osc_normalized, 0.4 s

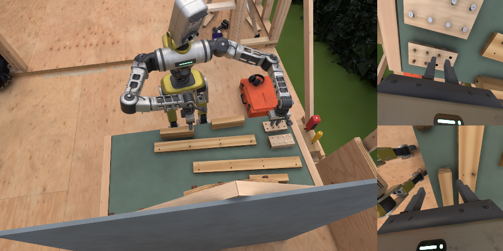R 344 -47 130, 0 0 -100, 99 -11 0, 78. L 466 437 83, 0 0 -100, -13 -99 1, 21. Base. Camera 1077 -195 1317, -51 10 -85, 25 97 -4

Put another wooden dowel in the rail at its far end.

[0.000, 0.000, 0.000, 0.000, 0.000, 0.000, -0.41, 0.005, 0.013, -0.015, 0.007, -0.003, -0.006, 0.62, 0.000, 0.000, 0.000]
